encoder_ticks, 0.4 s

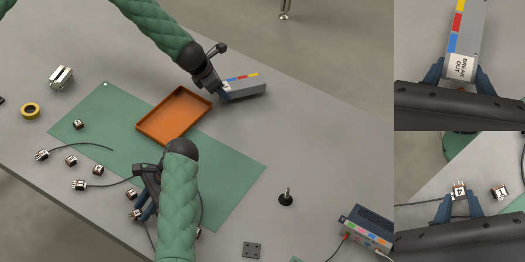R joints 83 12 -95 94 111 -99 63, 610 133 35, -50 -19 -85, -35 94 0, 30. L joints -51 134 15 97 73 -26 -105, 873 551 46, 53 13 -84, 26 -96 2, 56. Torso joints 647. Camera 624 -782 1411, 9 65 -76, 99 -10 3
2996,2185,963,3119,3307,927,2767,30,1469,3568,2219,3152,2881,1751,852,56,647

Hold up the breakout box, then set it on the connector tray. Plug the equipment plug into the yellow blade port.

3041,2191,965,3189,3204,942,2689,0,1505,3548,2260,3122,3168,1655,679,46,648
